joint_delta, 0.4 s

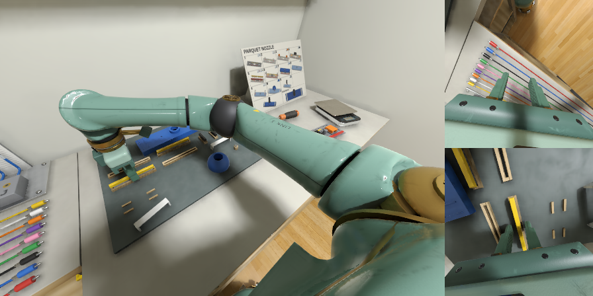R joints 101 4 -80 70 122 -120 15, 589 7 37, 0 -1 -100, -100 -1 0, 26. L joints 148 71 -114 115 149 -121 107, 459 354 159, 0 0 -100, -39 92 -1, 43. Torso joints 169. Base. Head -37 44. Camera 213 -49 403, 57 -43 -70, -60 -80 0

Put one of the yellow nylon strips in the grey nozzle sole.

R500503499508497502503474 B500500500
